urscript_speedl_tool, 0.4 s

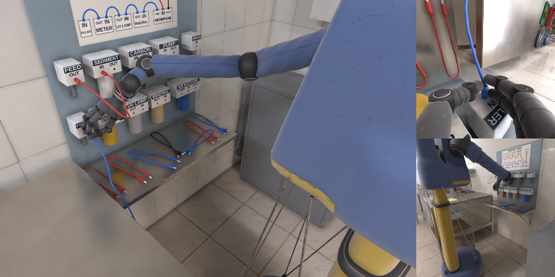R -448 656 943, -62 69 -36, -49 -71 -51, 3, tips 0 -16 176, 15 6 178, -15 14 178. Base. Camera 1644, 3 57 82, 100 -4 0

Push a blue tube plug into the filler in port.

speedl(in_tool([-0.002, 0.000, 0.003, 0.00, 0.00, 0.00]), a=5)
rq_move(255)
set_thumb([0.000, 0.000, 0.000])
set_index([0.000, 0.000, 0.000])
set_middle([0.000, 0.000, 0.000])
set_base([0.000, 0.000, 0.000])
